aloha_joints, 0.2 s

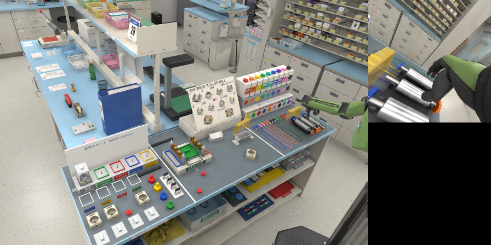R joints 11 48 56 -90 102, 312 -681 110, -14 -15 -98, -53 -82 21, 53, tips 14 13 124, 24 81 126, 7 81 126, -10 40 66. Torso joints 880. Base. Camera 395 1299 1209, 37 -72 -58, -87 -49 5
[0.197, 0.837, 0.984, -1.569, 1.787, 0.55, 0.014, 0.013, 0.124, 0.024, 0.081, 0.126, 0.007, 0.081, 0.126, -0.010, 0.040, 0.066, 0.880, 0.000, 0.000, 0.000]

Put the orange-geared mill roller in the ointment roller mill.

[0.220, 0.813, 0.901, -1.487, 1.793, 0.55, 0.015, 0.013, 0.124, 0.024, 0.081, 0.126, 0.007, 0.081, 0.126, -0.010, 0.040, 0.066, 0.880, 0.000, 0.000, 0.000]
